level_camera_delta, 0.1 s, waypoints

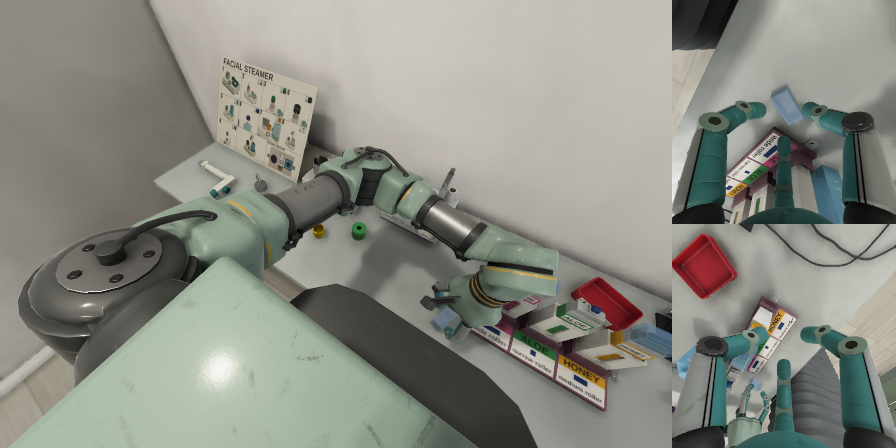R 554 402 21, 0 100 1, -55 1 -84, 44, tips 0 -30 147, 26 15 147, -26 15 147. L 249 544 149, 0 100 0, -59 0 81, 48, tips 0 32 147, 27 -16 147, -28 -16 147. Base. Camera 601, 0 81 59, 100 0 0

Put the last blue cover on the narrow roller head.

R500500500500500500499t500499500i500501500m500501500 L500515500500500500501t500500500i500500500m500500500 B500500500
